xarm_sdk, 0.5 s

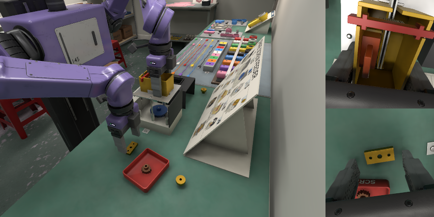R 440 -204 821, 0 0 -100, 0 100 0, 68. L 485 -39 934, 0 0 -100, 0 100 0, 64. Base. Camera 729 -513 1244, -37 71 -60, 90 43 -5
right.set_servo_cartesian([440.3, -204.0, 821.5, 179.9, 0.0, -179.8])
right.set_gripper_position(613)
left.set_servo_cartesian([485.0, -38.9, 934.3, 179.9, -0.1, -180.0])
left.set_gripper_position(582)
base.move(0.0, 0.0, 0.0)

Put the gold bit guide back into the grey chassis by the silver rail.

right.set_servo_cartesian([440.7, -204.4, 794.2, 179.9, 0.0, -180.3])
left.set_servo_cartesian([485.4, -39.5, 897.6, 179.9, -0.3, -179.9])
left.set_gripper_position(492)
